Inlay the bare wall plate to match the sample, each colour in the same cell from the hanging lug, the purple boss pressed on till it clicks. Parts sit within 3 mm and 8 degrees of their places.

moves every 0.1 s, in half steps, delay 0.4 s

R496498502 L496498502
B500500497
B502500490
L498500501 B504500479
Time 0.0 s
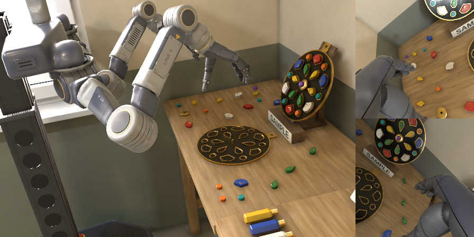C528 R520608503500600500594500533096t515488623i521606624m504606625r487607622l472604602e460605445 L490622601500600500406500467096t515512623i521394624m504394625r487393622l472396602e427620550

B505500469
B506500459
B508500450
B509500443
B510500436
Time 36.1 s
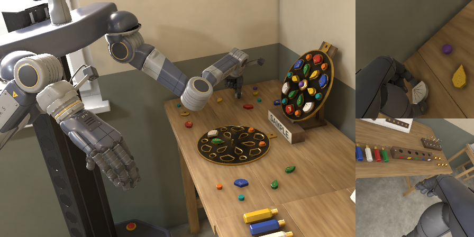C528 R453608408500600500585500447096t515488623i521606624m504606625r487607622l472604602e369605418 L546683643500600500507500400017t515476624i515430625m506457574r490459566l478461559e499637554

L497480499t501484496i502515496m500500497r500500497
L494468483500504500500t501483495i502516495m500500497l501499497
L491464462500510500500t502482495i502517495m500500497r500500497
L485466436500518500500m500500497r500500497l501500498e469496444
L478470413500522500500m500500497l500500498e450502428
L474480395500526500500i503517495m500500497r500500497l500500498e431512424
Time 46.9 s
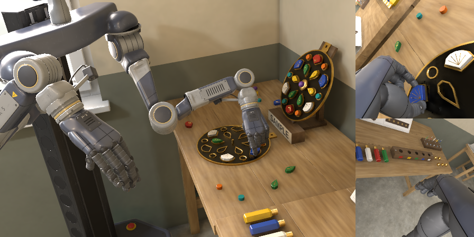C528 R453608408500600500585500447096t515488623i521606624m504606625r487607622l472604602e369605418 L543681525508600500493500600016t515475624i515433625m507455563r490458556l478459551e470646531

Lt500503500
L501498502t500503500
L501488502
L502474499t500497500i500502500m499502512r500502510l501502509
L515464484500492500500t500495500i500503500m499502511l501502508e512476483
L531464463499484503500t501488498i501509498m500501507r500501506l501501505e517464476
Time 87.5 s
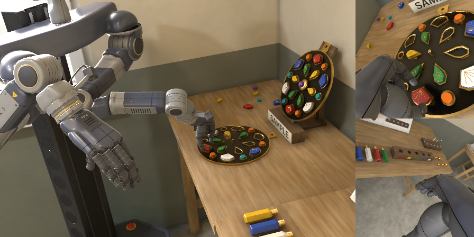C528 R453608408500600500585500447096t515488623i521606624m504606625r487607622l472604602e369605418 L504676540500600501438500421019t515477624i515430625m506456573r490460564l479461558e408622519

L469498617500464500500t500500501i500499500
L469500621500464500500i500499500
L469500621500464500500t500501501
L467500622500462500500
L467500622500462500500
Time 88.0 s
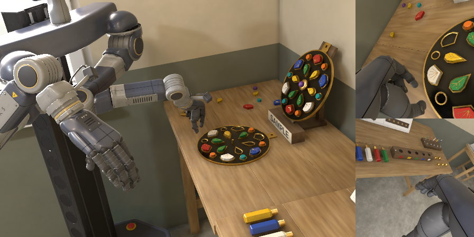C528 R453608408500600500585500447096t515488623i521606624m504606625r487607622l472604602e369605418 L498673562500600500458500409014t515474624i515433625m506456574r490460566l479461560e410620517

L469500621500464500500
L469500621500464500500
L469500621502464499500
L468502619503464501500
L471508607501468502500
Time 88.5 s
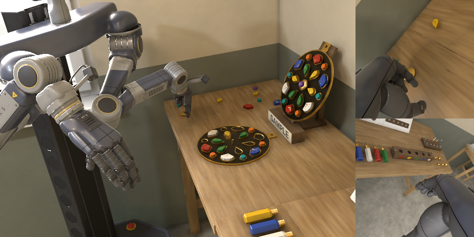C528 R453608408500600500585500447096t515488623i521606624m504606625r487607622l472604602e369605418 L489673595500600499492499400015t515474625i515432625m506456574r490460566l479461560e429626513

L475514592500472500500
L481516567502480499500
L488516544502486499500
L494510520
hold
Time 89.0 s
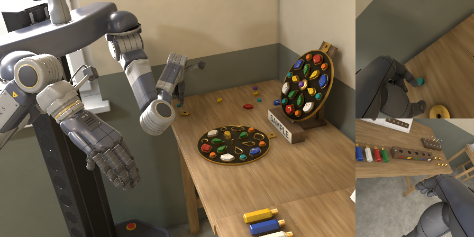C528 R453608408500600500585500447096t515488623i521606624m504606625r487607622l472604602e369605418 L481674625499600499524500403015t515474625i515432625m506456574r490460566l479461560e466641525

hold
L499500503
L499504503
L499518503
L499532503t500494500i500503500
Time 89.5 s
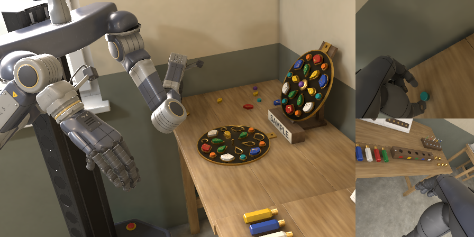C528 R453608408500600500585500447096t515488623i521606624m504606625r487607622l472604602e369605418 L479677633500600500533500405015t515474625i515432625m506456574r490460566l479461560e475645534

L499530503i500504500
L501520502t500494500i500504500
L500510500t500494500i500504500
Lt500495500i500504500
Lt500494499i500504500
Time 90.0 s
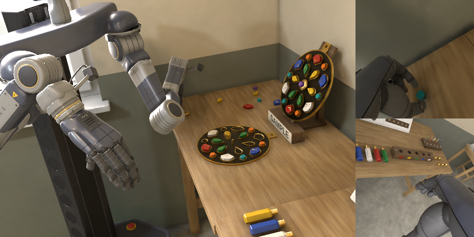C528 R453608408500600500585500447096t515488623i521606624m504606625r487607622l472604602e369605418 L479681633500600500533500405012t515472625i515433625m506456574r490460566l479461560e473645533

Lt500497499i500501500
L499502503t500492497i501506498m500500499l500500499
L499492503t501486495i502513496m500500497r500500497l501500497
L500480500t501482494i502517494
L504470485m500500497r500500497
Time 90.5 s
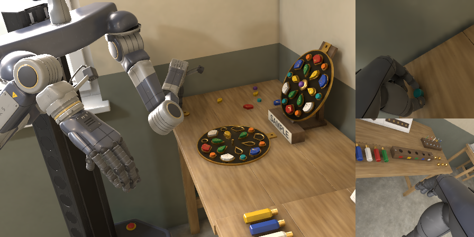C528 R453608408500600500585500447096t515488623i521606624m504606625r487607622l472604602e369605418 L479683633500600500533500405005t515467625i515437626m506456574r490460566l479461560e472646533

L510466464m500500497r500500497l501500497
L517468439m500500497
L524474415m500500497r500500497
L529482398m500500497r500500497l500500498
L533488387
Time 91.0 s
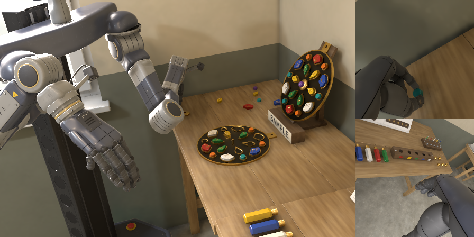C528 R453608408500600500585500447096t515488623i521606624m504606625r487607622l472604602e369605418 L480678631500600500533500405003t515465624i515438625m506456571r490460563l479461557e473644532

L535496383t502484494i503517494m500500497r500499497l500499498
L535500383
L535502383m500500497
L535502383
L535502383m500499498r499499499l500499499
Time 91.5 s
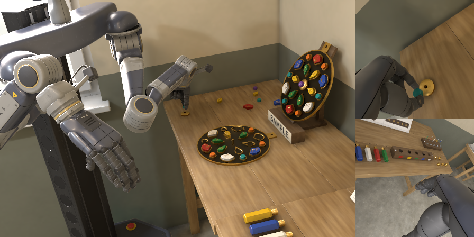C528 R453608408500600500585500447096t515488623i521606624m504606625r487607622l472604602e369605418 L489672601500600501533501405003t515465624i515438625m506456566r491460558l479461553e449628513

L533502384e476472491
L531506397e492476493
L526512415e500486496
L517516439r500498499l500499500
L512518461
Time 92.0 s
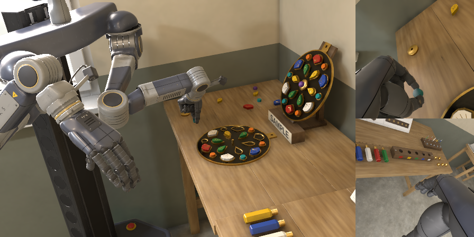C528 R453608408500600500585500447096t515488623i521606624m504606625r487607622l472604602e369605418 L497672571500600501533501405003t515465624i516438625m506455563r490459557l479460552e436622510

L506520484
L502518499
L499512503
L499504503
hold
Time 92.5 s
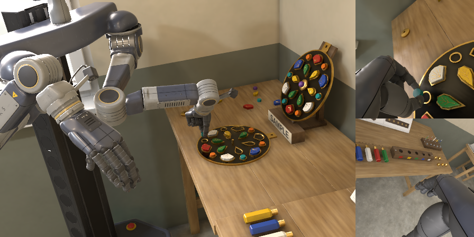C528 R453608408500600500585500447096t515488623i521606624m504606625r487607622l472604602e369605418 L503676552500600501533501405003t515465624i516438625m506455563r490457556l478458551e435619509

hold
L501504502
L501512502
L501514502
L501512502t502488496i502513496
L499508503t501496499i501504499
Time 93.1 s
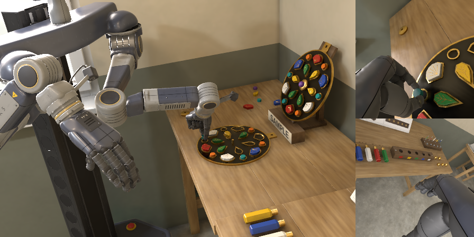C528 R453608408500600500585500447096t515488623i521606624m504606625r487607622l472604602e369605418 L503679552500600500533500405003t515465624i516438625m506455563r490457556l478458551e435620509

Lt500501500i500499500
Lt500502500i500497500
Lt500503500i500496500
Lt500503500i500496500
Lt500503500i500496500
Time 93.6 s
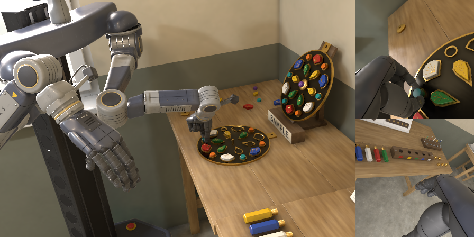C528 R453608408500600500585500447096t515488623i521606624m504606625r487607622l472604602e369605418 L503681552500600500533500405005t515466624i516438625m506455563r490457556l478458551e435621510

Lt500503500i499497500
Li499500500
L499498503t500501500i500502500
L499486503
L501474506t500504500i500499500m500501504r500502504l500502502
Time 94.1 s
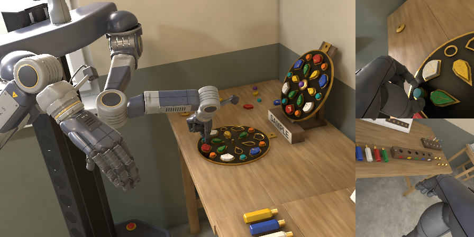C528 R453608408500600500585500447096t515488623i521606624m504606625r487607622l472604602e369605418 L503681552500600500533500405011t515470624i516432625m506455563r490457556l478458551e435622510

L505466520500496500500m500501506r500501504l501503503e516482492
L510466540500490500500t500504500r500502507l501502505
L517474567500482500500i500499500m500500504
L523484591500476500500m500499504r500500504l500500502e580502502
L527492609500474500500r500500502l500500502e603504511
L530498619499470498500m500500502r500500502e618508524
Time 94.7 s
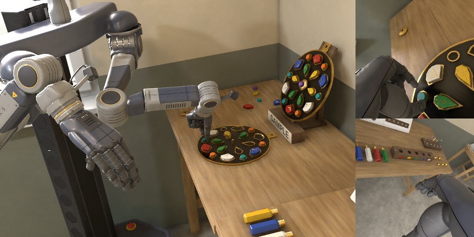C528 R453608408500600500585500447096t515488623i521606624m504606625r487607622l472604602e369605418 L503677554500600500534500406014t515473624i515432625m506456566r490459559l478460553e436619509

L530500623499468498500m500500502l500500502e624510536
L530500623500470500500r500500502l500500502e624508552
L532500622502470499500m500500502e622504566
L532500622502470499500e617500579
L530500623502468499500m500501501r500501500e610496592
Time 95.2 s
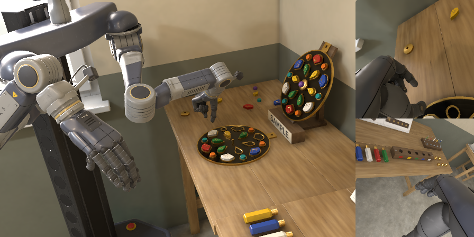C528 R453608408500600500585500447096t515488623i521606624m504606625r487607622l472604602e369605418 L510672579500600500554500416017t515475624i515431625m506455572r490459564l479461557e460620511

L529502621502470499500e597496602
L527508607499474498500e579494602
L521514590499476498500e557498592
L516518566502482499500e535502570
L509518542502490499500
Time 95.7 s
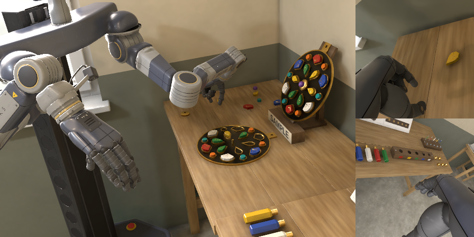C528 R453608408500600500585500447096t515488623i521606624m504606625r487607622l472604602e369605418 L519672612499600500577500436017t515475624i515431625m507456574r490459566l478461559e494620531

L503510521
hold
hold
hold
hold
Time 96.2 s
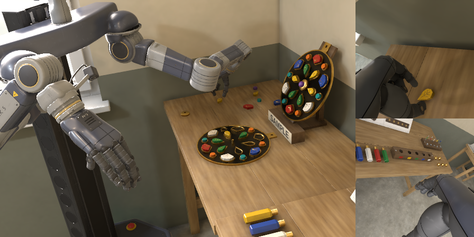C528 R453608408500600500585500447096t515488623i521606624m504606625r487607622l472604602e369605418 L524677634499600500588501452016t515475624i515431625m507457574r490460566l478461559e508620553

hold
L500518500
L497534499t501496500i500503500
L498530501i500504500
L498518501t501495500i500504500
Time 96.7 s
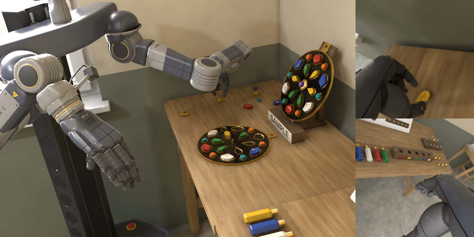C528 R453608408500600500585500447096t515488623i521606624m504606625r487607622l472604602e369605418 L525677635500600500588500452016t515475624i515431625m507457574r490460566l478461559e508620554

L498510501t500496500i500504500
Lt500496500i500504500
Li500504500
Lt499496500i500505500
L500500500t500501500i501506500
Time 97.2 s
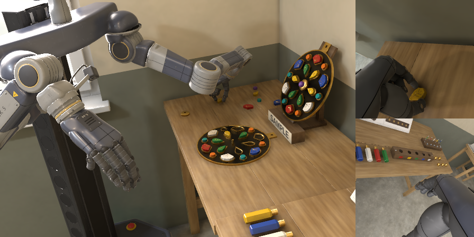C528 R453608408500600500585500447096t515488623i521606624m504606625r487607622l472604602e369605418 L524683635500600500588501452011t515471624i515435625m507457574r490460566l478461559e507623555

L500492500499502498500t500496499i501505499
L501480497t501490496i502510496m500500498r500499498l501500498
L503468483500508500500t502481494i502514494m500500497r500500497
L505464464500516500500i502515494l501499497e486486456
L509466436500526500500m500500497r500500497e473484433
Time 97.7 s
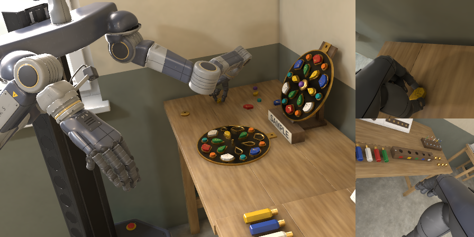C528 R453608408500600500585500447096t515488623i521606624m504606625r487607622l472604602e369605418 L524682634500600500587500451007t515470625i516439626m507457574r490460566l478461559e507623554

L513472412500536500500m500500497r500500497l501500498e452492414
L516480395500544500500m500500497r500500497l500500498e434500407
L519488387500548500500m500500497r500500497l500500498e422502411
L520494384500550500500e416502421
L521498381500550500500m500500497r500499497l500499498e415504434
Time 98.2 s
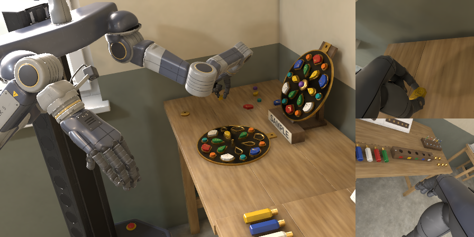C528 R453608408500600500585500447096t515488623i521606624m504606625r487607622l472604602e369605418 L527675624500600500579500438005t515467624i515439625m507457570r490460562l479460556e504620545

L521500381498550501500e416504445
L520500384498550501500m500500497l500499498e421502456
L520500384500550500500r499499498e426500465
L522500383500550500500e432498473
L522500383500550500500m500499499l500499499e441496479
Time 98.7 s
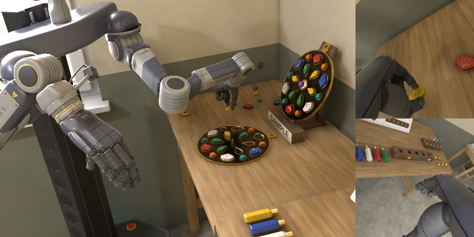C528 R453608408500600500585500447096t515488623i521606624m504606625r487607622l472604602e369605418 L532672591501600500542500409005t515467624i515439625m507456566r490460558l479460553e482621521

L521500386498548501500r500498499
L520506397498544501500
L515512415498538501500
L511514439499526498500
L506516462499516498500
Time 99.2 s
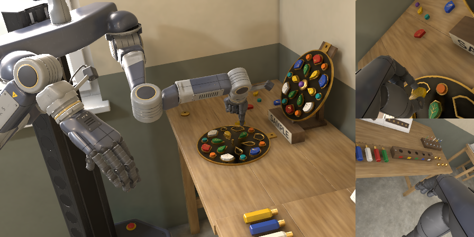C528 R453608408500600500585500447096t515488623i521606624m504606625r487607622l472604602e369605418 L538672558500600501495501400005t515467624i515439625m507456564r490458556l478458551e461621512

L503518483498508501500
L501518497e503500501
L499512503
hold
hold
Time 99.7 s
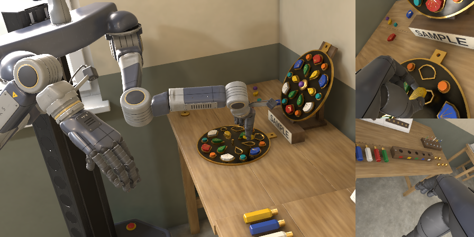C528 R453608408500600500585500447096t515488623i521606624m504606625r487607622l472604602e369605418 L542676539500600501469501405005t515467624i515439625m507455563r490457556l478458551e454623511

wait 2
L500504504499498498500
L500508504
L499512503500498500500
L498512501t502488496i502511496
L499508503t501496499i501504499
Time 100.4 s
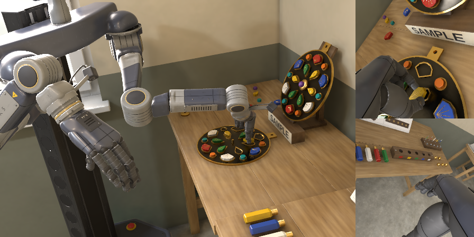C528 R453608408500600500585500447096t515488623i521606624m504606625r487607622l472604602e369605418 L542678539500600500469500405005t515467624i515439625m507455563r490457556l478458551e454623511

Lt500501500i500499500
Lt500502500i500498500
Lt500503500i500497500
Lt500504500i500497500
Lt500503500i500497500
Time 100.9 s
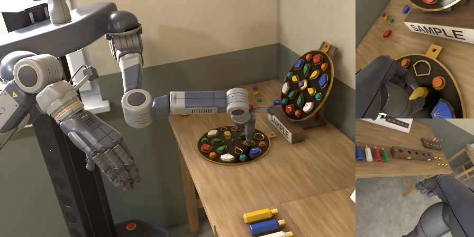C528 R453608408500600500585500447096t515488623i521606624m504606625r487607622l472604602e369605418 L542681539500600500470500405006t516468624i516438625m507455563r490457556l478458551e454624512

L499500503m500501503r500502502l500501502
Lt500502500m500500506r500501504l501502503
L499498503i500499500r500503505l501502506
L499486503m499500506r500501506l500501503
L500472504t500505500i500495500m499501505
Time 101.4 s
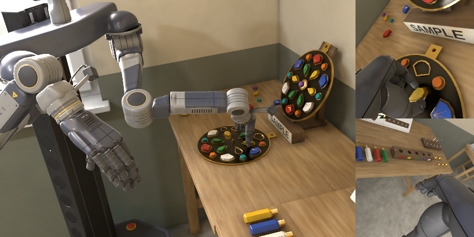C528 R453608408500600500585500447096t515488623i521606624m504606625r487607622l472604602e369605418 L542681539500600500470500405012t515472624i516434625m507455563r490457556l478458551e454624512

L501466521500506500500t500507500i500493500r500500504l500500502
L505466542500512500500m500500502r500500502e502486495
L510474568500522500500i499496500m500500502r500500502e505490497
L516484594500530500500r500500502l500500502e514498502
L517494614500534500500m500500501e529502506
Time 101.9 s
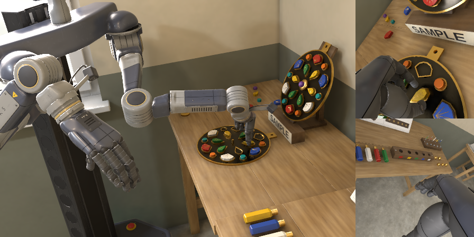C528 R453608408500600500585500447096t515488623i521606624m504606625r487607622l472604602e369605418 L542677540500600500469500405017t515476624i516431625m506457572r490460563l478460556e454623511

L519498624500538500500e546498509
L519498628500540500500
L520498630499540498500l501501501
L520500630501540497500
L518502626502540499500
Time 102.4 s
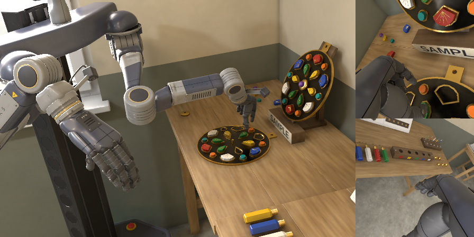C528 R453608408500600500585500447096t515488623i521606624m504606625r487607622l472604602e369605418 L546673563499600500446499416025t515481624i515425625m506457574r490460566l478460559e460621512

L518508613500536500500
L515516597499532498500
L511518570499524498500
L505518544499514498500
L502510519
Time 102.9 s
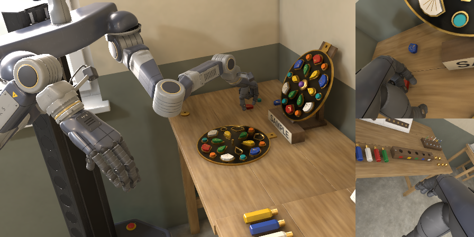C528 R453608408500600500585500447096t515488623i521606624m504606625r487607622l472604602e369605418 L551673595499600500421500439025t515481624i515425625m506457574r490460566l479461560e480623521

L500502504502502499500
hold
L499500503
L499504503e502494499
L498518501
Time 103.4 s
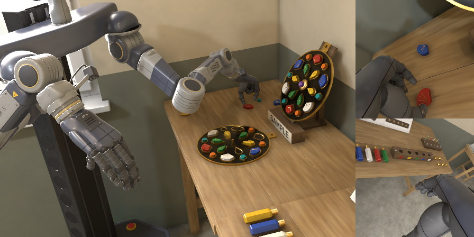C528 R453608408500600500585500447096t515488623i521606624m504606625r487607622l472604602e369605418 L553677611500600500411500454025t515481624i515425625m506457574r490460566l479461560e493629535

L498532501t500496500i500504500
L496530502
L498520501t500496500i500504500
L498510501t500497500i500504500
Lt500497500i500504500
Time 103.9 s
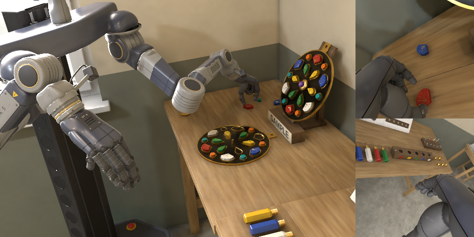C528 R453608408500600500585500447096t515488623i521606624m504606625r487607622l472604602e369605418 L554678611500600500411500454025t515481624i515425625m506457574r490460566l479461560e492629535

Lt500497500i500504500
Lt500496500i500505500
Li500505500
L499496503t500501500i500503500
L499486503t500495499i501507498m500500499r500500499l500500499
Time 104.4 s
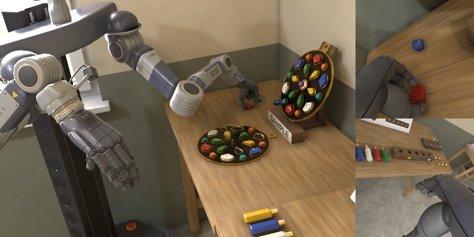C528 R453608408500600500585500447096t515488623i521606624m504606625r487607622l472604602e369605418 L553683611500600501411500454018t515476624i515430625m506457574r490460566l479461560e491632536

L498472492498504501500t501488497i502512497m500500497r500500497l500500497
L497464475498512501500t501482495i502516495l501500497
L498466450500524500500t501486496i502513496m500500497r500500497e486488476
L499470428500532500500t500491497i501509497m500500497r500500497l501499497e476490467
L497476410500540500500t499508504i499493504m500500503r500500503l500500503e464498466
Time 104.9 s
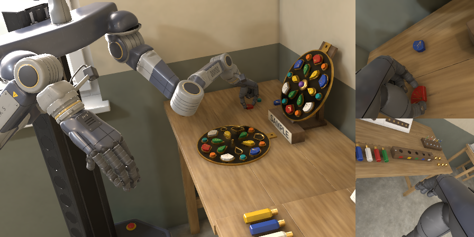C528 R453608408500600500585500447096t515488623i521606624m504606625r487607622l472604602e369605418 L553680611500600500410500456009t515471624i516437624m506457573r490460566l479461559e491630535

L497484400500548500500t499507504r500500503e459504469
L496492393500550500500t499505503i499495503e458506471
L495498392498550501500t500497501i500502501l500500501e458506473
L495500392498550501500t500495500e461504479
L496500393498550501500t500495500i500504500e465504481
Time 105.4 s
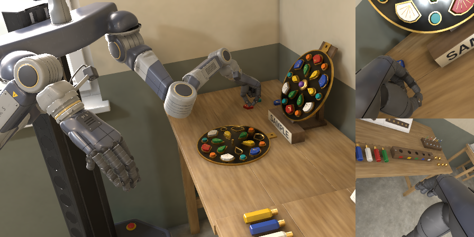C528 R453608408500600500585500447096t515488623i521606624m504606625r487607622l472604602e369605418 L553673592500600501402500482000t516462622i517444623m506457572r490460564l479461557e486629529

L497504402497544499500t500496500i500505500e469504486
L499510414498540501500t500496500i501505500e475506490
L498514435498530501500t500496500e482506495
L497516457498520501500t500494498i501507497l500500499e488506497
L498518477498512501500t501487496i502514495m500500497r500500497l500500498
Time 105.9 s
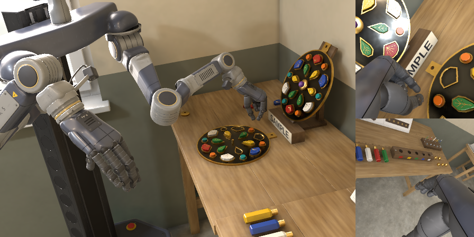C528 R453608408500600500585500447096t515488623i521606624m504606625r487607622l472604602e369605418 L552672562500600501404500530000t515461624i516444626m506457574r490460566l479461560e474631522

L499520494t501489496i502512496l501500497
L499514503499500498500t501496499i501505499m500500497r500500497
Lm500500497r500500497l501499497
L499500503t500496498m500500497
Lr500499498
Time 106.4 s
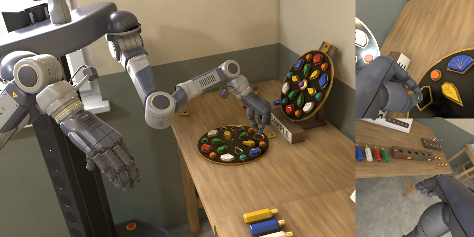C528 R453608408500600500585500447096t515488623i521606624m504606625r487607622l472604602e369605418 L551677548499600500413499549000t515458624i517448626m506457573r490460564l479461558e469632520

Ll500499499
Li501504499
L500490513500496500500t500499499i500500499r499499500l500500501
L500474529500488500500t500509500i499489501m500500503r500500502
L501470553500478500500t500520500i498478501m500500505r500501505l500501504
L503478576500468500500t500521500i498476501m500500506r500501505l500501504e527486505
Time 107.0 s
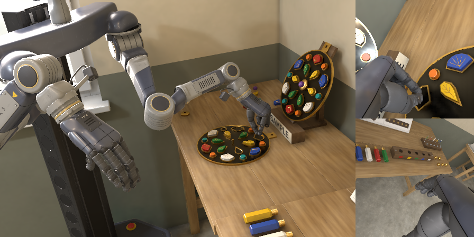C528 R453608408500600500585500447096t515488623i521606624m504606625r487607622l472604602e369605418 L551678548500600500413500549000t515460624i517449626m506457568r491459561l479460555e468633521

L503488594498458501500i498479499r500501503e533486509
L502496606500452500500t500507500i499492498r500500502e536490514
L502498612500452500500
L502498612500452500500
L502500612500450500500t500499500
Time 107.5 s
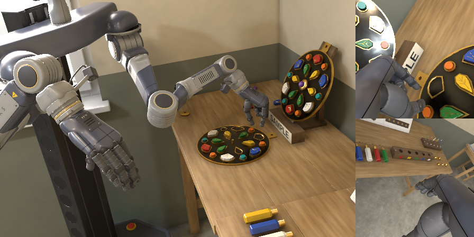C528 R453608408500600500585500447096t515488623i521606624m504606625r487607622l472604602e369605418 L552673559500600500406500535016t515475624i516432627m506457573r490460565l479461558e472631521

L502502612502450499500e544490528
L503506603502454499500e542488529
L501512590500460500500i500501500e536494529
L500516569500470500500
L500518547502480499500
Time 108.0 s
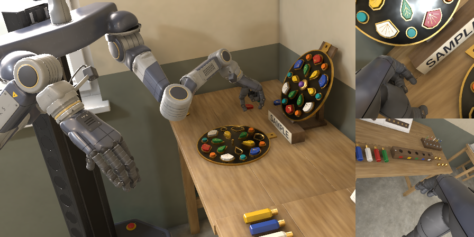C528 R453608408500600500585500447096t515488623i521606624m504606625r487607622l472604602e369605418 L553673589500600499401500489027t515482624i515424625m506457575r490460566l479461559e483630527

L501512526502488499500
L500504509
hold
L498500501
hold
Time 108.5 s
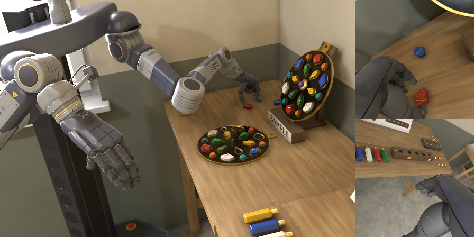C528 R453608408500600500585500447096t515488623i521606624m504606625r487607622l472604602e369605418 L553676610500600500410500456026t515482624i515425625m506457575r490460566l479461559e492628535

L499512503
L499530503500502500500i500501500
L498534501t500495500i500505500
L498524501500502500500
L498512501i500505500
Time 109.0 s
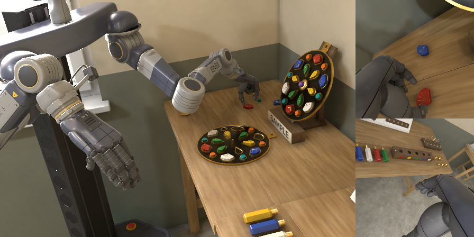C528 R453608408500600500585500447096t515488623i521606624m504606625r487607622l472604602e369605418 L553677611500600500411500455026t515482624i515425625m506457575r490460566l479461559e492629535

Lt500496500i500505500
Lt500496500i500505500
Li500506500
Lt500499500i500507500
Lt501497500i501505499
